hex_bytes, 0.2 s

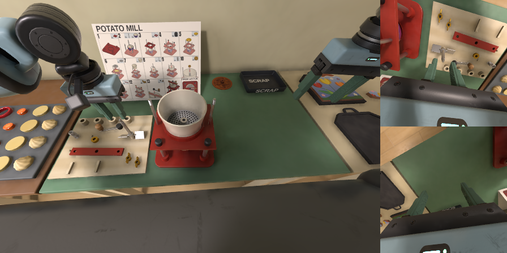R 326 227 248, 1 100 0, -99 1 11, 81. L -225 300 242, 1 100 -1, -100 1 -6, 31. Base. Head -4 56. Camera 451, 0 83 55, 100 0 0

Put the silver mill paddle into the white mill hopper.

7F67FD80080080080042E7FF7EC916800800800B8F800800800800800
